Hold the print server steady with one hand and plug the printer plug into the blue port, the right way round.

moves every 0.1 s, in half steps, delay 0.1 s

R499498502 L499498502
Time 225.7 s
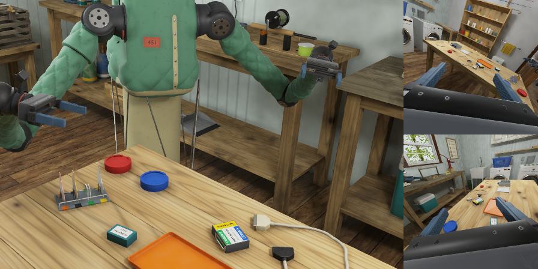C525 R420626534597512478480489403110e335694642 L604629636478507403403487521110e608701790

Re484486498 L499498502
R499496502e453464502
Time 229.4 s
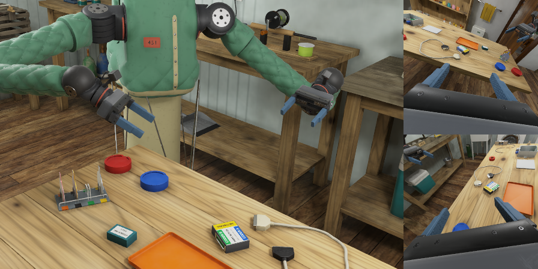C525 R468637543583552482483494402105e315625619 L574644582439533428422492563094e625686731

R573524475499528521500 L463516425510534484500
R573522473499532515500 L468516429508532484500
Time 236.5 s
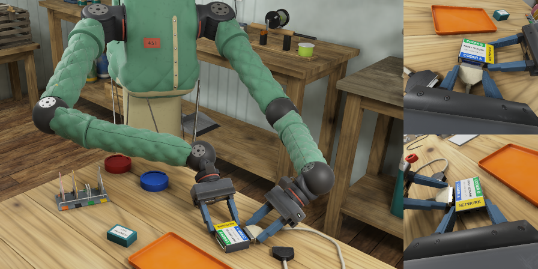C525 R519691506531558424408500462065e385649596 L537689502426560471463499593053e575663645

L492494497501498498500
L492496499
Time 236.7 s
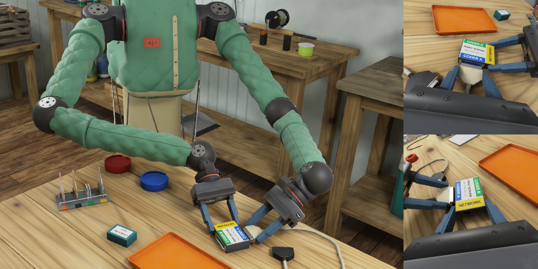C525 R519691506531557424408500462065e385649596 L537689501426561471463499593053e574663645

R501496503500498500500 L489496500
L490496499
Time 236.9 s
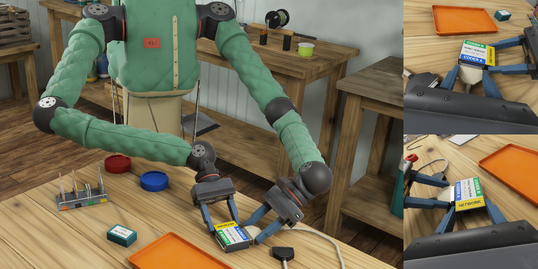C525 R519691506531558424408500462065e385649596 L536689501427561471462499593053e574662645

R505498504500496500500 L490496499
R506496506 L490496499499500502500
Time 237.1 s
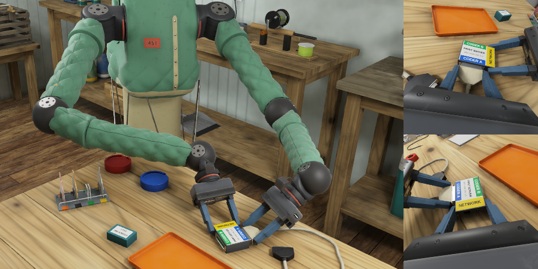C525 R519691506531558424408500462065e385649596 L535689501427561471462499593053e573662644

R508496507500494500500
hold
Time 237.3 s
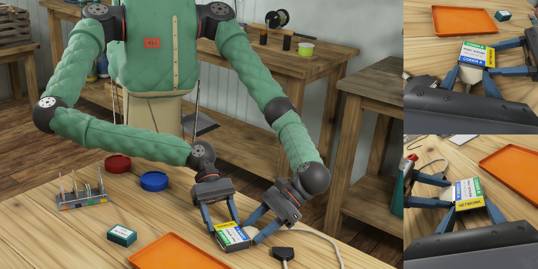C525 R519690506531558424408500462065e385649596 L535689500427561471462499593053e573662644

hold
R510498508 L489496500
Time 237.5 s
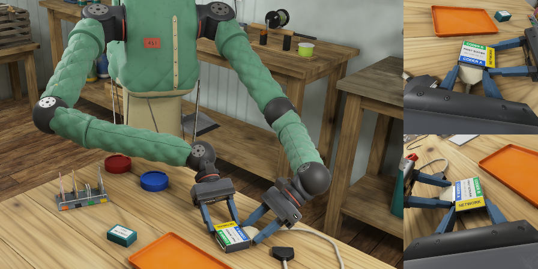C525 R519690506531558424408499461065e385649596 L535689500426561471462499593053e573662644

R512498508501492498500 L487496500
R514498509501490498500 L484496498497500503500
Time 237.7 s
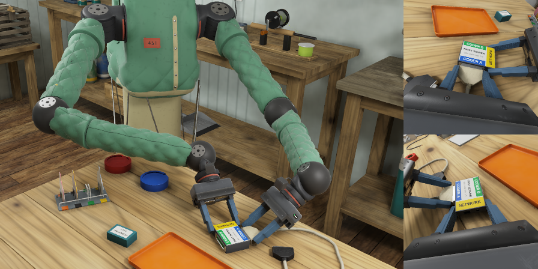C525 R519690506531558424408499462065e385649596 L535689500427561470462499592053e573662644

R517498511500488500500 L480496497
R519496513500486500500 L478496496
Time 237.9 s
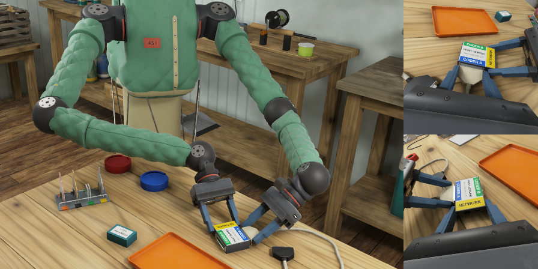C525 R519691506532558425408500461065e385649596 L535689500427561470462500592053e573662644

R521498514 L478496496499500504500
R521498514501486498500 L478496496
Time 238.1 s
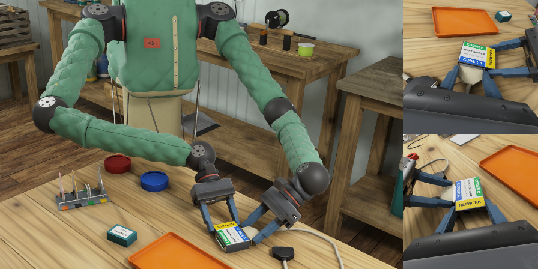C525 R519690506532558425408499460065e385649596 L534689500427561470462500592053e573662644

L478496496
R521498512
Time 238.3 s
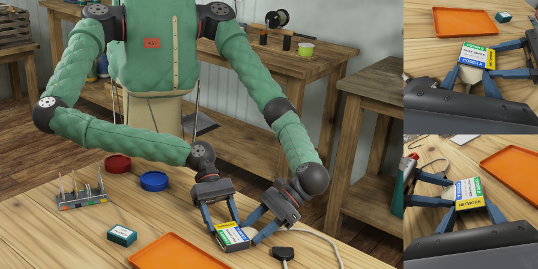C525 R520690506532557425408499460065e385649596 L534689500427561470461499592053e573663644

R519498511e513496498
R515498512501492498500e513498498 L485496501
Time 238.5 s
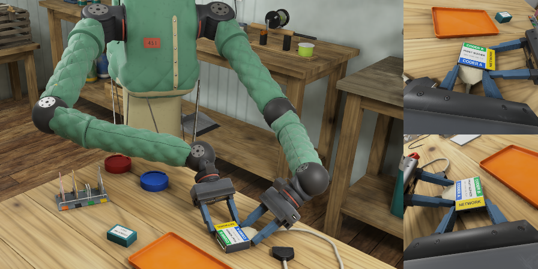C525 R520690506532557425408499460065e385649596 L534689500426561470462499592053e572662644

R509498510501496498500 L487496502499502502500
R504498506501500498500 L490496503500500500500
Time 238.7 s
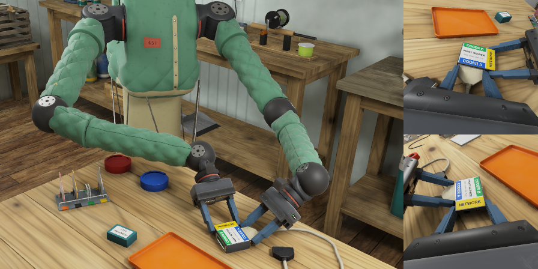C525 R520690506532557425408499460065e385648596 L534689500426560470462500592053e573662644

R499498502501502498500 L495496502
R497498501 L497496503501498498500
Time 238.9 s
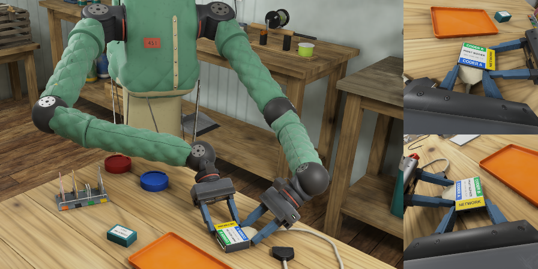C525 R520691506532557424408500461065e385649596 L534689500426561470462500593053e572662644

R494496498500504500500 L501496504
hold
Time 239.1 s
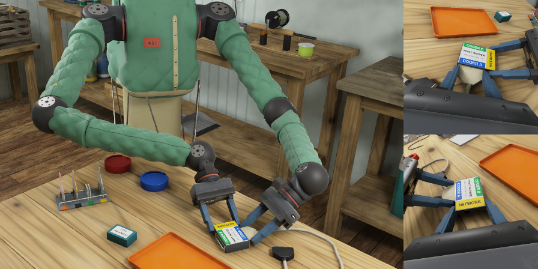C525 R519690506532557424408500461065e385649596 L534689500427561471462500593053e572662644

hold
R498496499500502500500 L501496504500500500500
R500496500500502500512 L499496504500500500511
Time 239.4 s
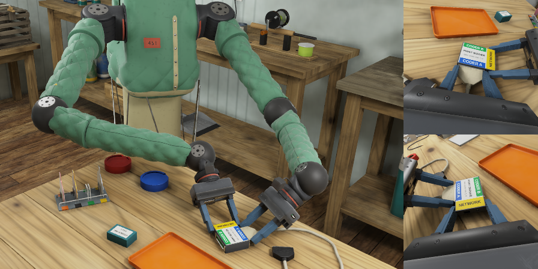C525 R519691506532557424408500461065e385649596 L534689500427561470462500593053e573662644

hold
hold
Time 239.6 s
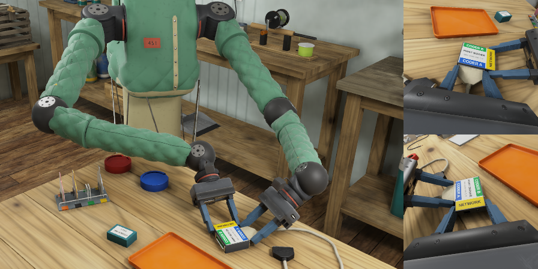C525 R519690506532557424408500461071e385649596 L534689500427561470462500593053e573662644

R499496502500500500500
R498494499500500500513 L501494504
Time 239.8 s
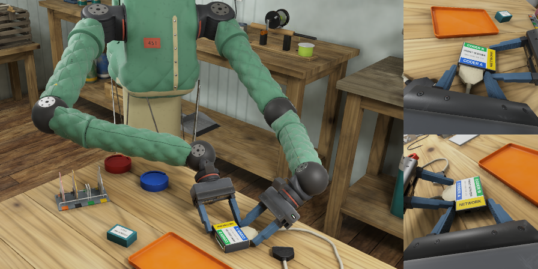C525 R519691506532558425408500461077e385649596 L534689500427561470462500592063e573662644

R495484509 L511482510
R491470520 L524466515
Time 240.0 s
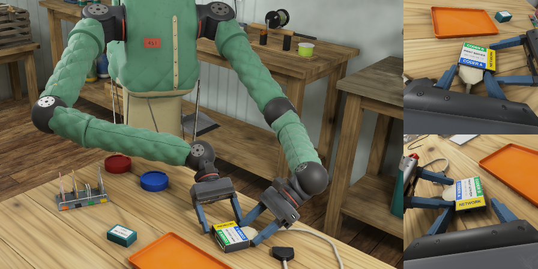C525 R519690506532558425408500461090e384649596 L534689500427561470462500592064e573662644

R485448535 L539442520
R482430545e480476495 L546424521500500500530
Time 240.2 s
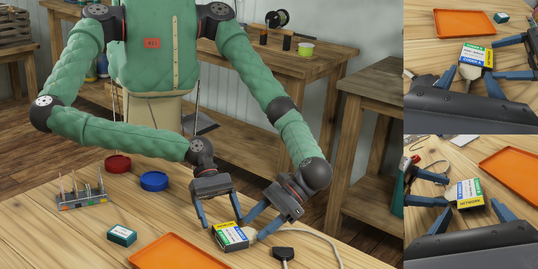C525 R518687509532558425408500461090e383648596 L537685502427561470462500593064e575662645

R481420546e479470494 L549412522
R481422540e485472495 L539418520
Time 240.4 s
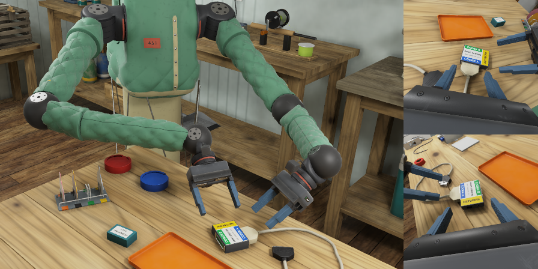C525 R516679514532557424408500461090e379645595 L543676504427562470462500592064e580659646

R486440533e491482497 L533432516
R490456522e497488497 L522450510
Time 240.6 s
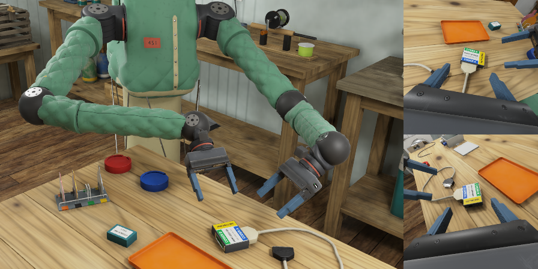C525 R514671518532557424408500461090e376642595 L547668506427562470462500592094e584657647

R494476511 L513474507
hold
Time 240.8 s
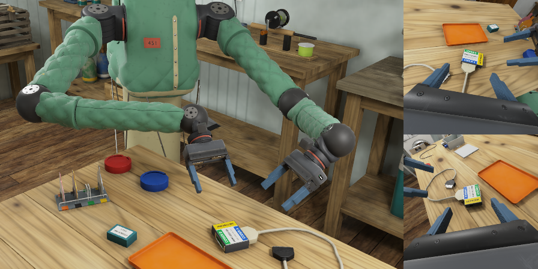C525 R513667520532557424408500461090e374640595 L549664506427562470462500592094e586654648

hold
hold
hold
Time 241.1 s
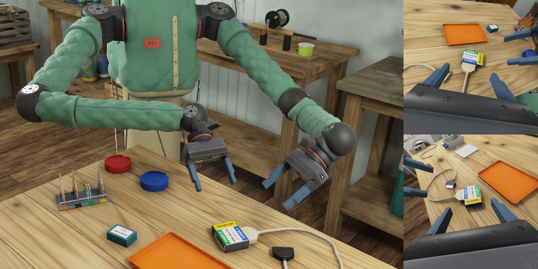C525 R514667520532558425408500461090e374639595 L549664506427561470462499592094e586654648

hold
L499494504
R497498503 L496492505
hold
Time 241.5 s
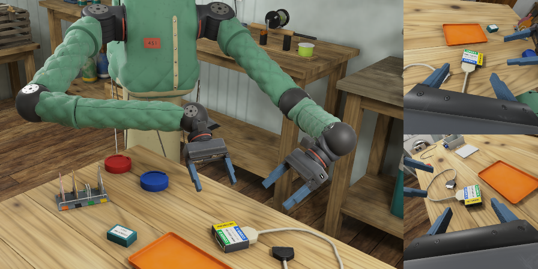C525 R514667520532558425408500461090e374639595 L549664506427561470462499592094e586654648

hold
hold
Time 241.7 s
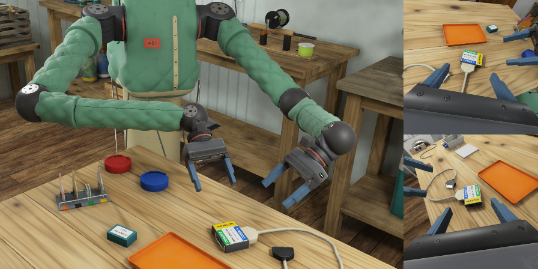C525 R513667520532558425408500461090e374639595 L549663507427561470462499592094e586654648

hold
hold
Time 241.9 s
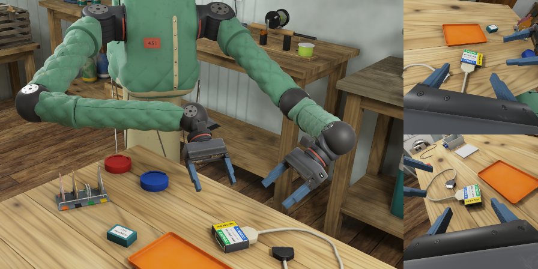C525 R513667520532558425408500461090e374639595 L549663507427561470462499592094e586654648

hold
R497496501
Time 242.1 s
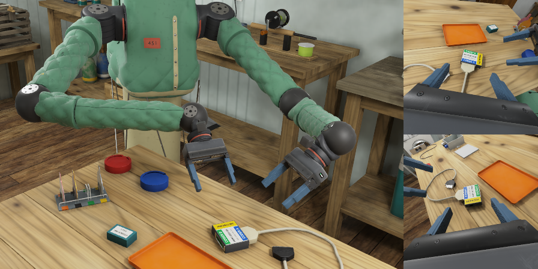C525 R513667520532558425408500461090e374639595 L549663507427561470462499592094e586654648

hold
hold
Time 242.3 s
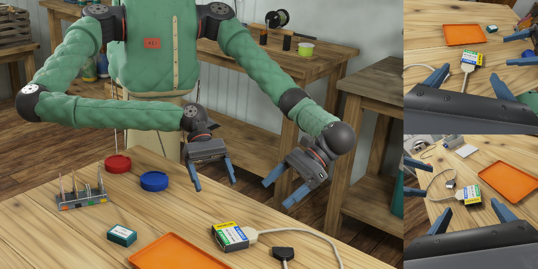C525 R513667520532558425408500461090e374639595 L549663507427561470462499592094e586654648

done
